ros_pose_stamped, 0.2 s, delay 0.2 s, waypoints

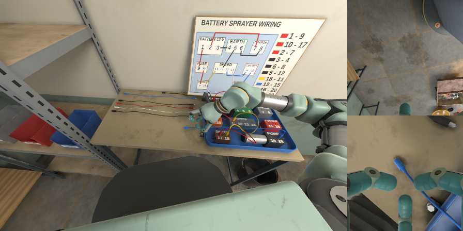R 422 -179 58, 20 49 -85, -33 -78 -53, 22, tips 0 -19 132, 17 10 132, -16 9 132. L 220 383 326, 0 0 -100, 0 -100 0, 142, tips 0 82 147, 71 -41 147, -71 -41 147. Base. Head -10 50. Camera 100 -13 530, 63 -11 -77, -17 -99 0
right_pose: {position: {x: 0.4216, y: -0.1787, z: 0.0581}, orientation: {x: -0.943, y: 0.188, z: -0.053, w: 0.270}}
right_gripper: {position: 0.0225}
right_thumb: {thumb_x: 0.0000, thumb_y: -0.0194, thumb_z: 0.1324}
right_index: {index_x: 0.0169, index_y: 0.0101, index_z: 0.1324}
right_middle: {middle_x: -0.0161, middle_y: 0.0094, middle_z: 0.1323}
left_pose: {position: {x: 0.2198, y: 0.3832, z: 0.3257}, orientation: {x: -1.000, y: 0.000, z: 0.001, w: 0.000}}
left_gripper: {position: 0.1421}
left_thumb: {thumb_x: 0.0000, thumb_y: 0.0820, thumb_z: 0.1466}
left_index: {index_x: 0.0711, index_y: -0.0410, index_z: 0.1465}
left_middle: {middle_x: -0.0711, middle_y: -0.0410, middle_z: 0.1465}
base: {forward: 0.0000, left: 0.0000, turn_left: 0.000}
head: {pan: -0.173, tilt: 0.874}

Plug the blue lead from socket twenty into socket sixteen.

right_pose: {position: {x: 0.4244, y: -0.1617, z: 0.0390}, orientation: {x: -0.942, y: 0.190, z: -0.054, w: 0.270}}
right_gripper: {position: 0.0229}
right_thumb: {thumb_x: 0.0000, thumb_y: -0.0193, thumb_z: 0.1324}
right_index: {index_x: 0.0167, index_y: 0.0101, index_z: 0.1322}
right_middle: {middle_x: -0.0165, middle_y: 0.0102, middle_z: 0.1322}
left_pose: {position: {x: 0.2200, y: 0.3834, z: 0.3256}, orientation: {x: -1.000, y: 0.000, z: 0.001, w: 0.001}}
base: {forward: 0.0005, left: -0.0004, turn_left: 0.000}
